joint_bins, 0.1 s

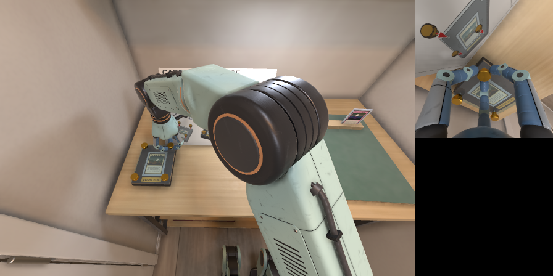R joints -43 33 76 -9 63 -148, 418 391 49, 1 0 -100, -97 -24 0, 25, tips 0 -20 146, 18 10 146, -17 11 146. Torso joints 167. Base. Camera 55 216 571, 62 5 -79, 8 -100 0

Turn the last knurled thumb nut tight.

128 128 128 128 128 106 46 128 128 128 128 128 128 128 128 128 128 128 128 128
